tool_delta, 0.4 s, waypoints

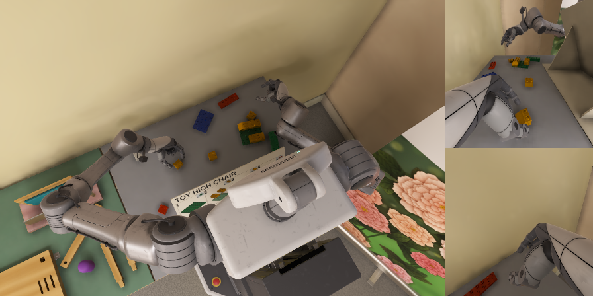R 205 1223 670, -63 73 27, 39 0 92, 27, tips 14 21 134, 17 81 135, 7 47 80, -11 44 71. L -140 1298 392, 37 84 -40, -73 0 -68, 28, tips 14 -20 134, 16 -81 136, 7 -47 80, -11 -44 71. Base. Camera 1335, 3 94 33, 100 -4 0

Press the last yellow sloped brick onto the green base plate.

R500500500500500500499t500500500i500501500m499500500r500500499 L499500516500500500499t500500500i500500500m500500500r500500500 B500500500
